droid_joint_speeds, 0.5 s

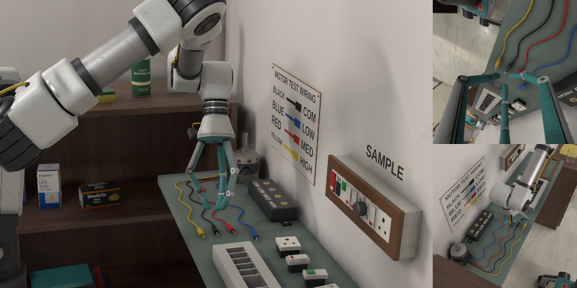R joints 133 8 -128 111 124 -79 84, 478 -92 64, -14 -42 -90, 99 -14 -8, 24, tips 0 -19 199, 16 9 200, -16 9 200. Torso joints 286. Camera -2 -1329 673, 34 88 -33, 93 -35 2

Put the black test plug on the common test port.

[-0.14, 0.00, -0.04, 0.00, -0.13, 0.06, 0.07, 0.86, 0.000, 0.000, 0.000, 0.000, 0.000, 0.000, 0.000, 0.000, 0.000, -0.001]
